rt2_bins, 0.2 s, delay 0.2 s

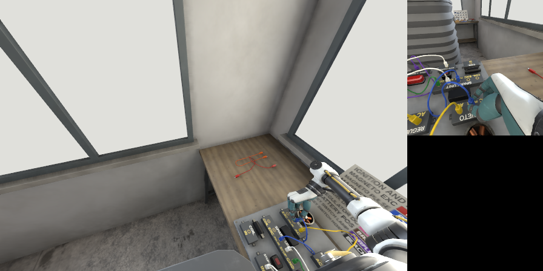R 207 -490 71, -54 28 -79, 45 89 0, 2, tips 15 34 124, 16 57 126, 6 45 63, -10 43 56, -22 41 51. Base. Camera 84 -41 738, 75 -19 -63, -25 -97 -1

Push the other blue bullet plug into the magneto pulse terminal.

0 128 128 127 128 128 128 255 128 127 128 128 128 128 128 128 129 128 128 128 128 128 128 128 128 128
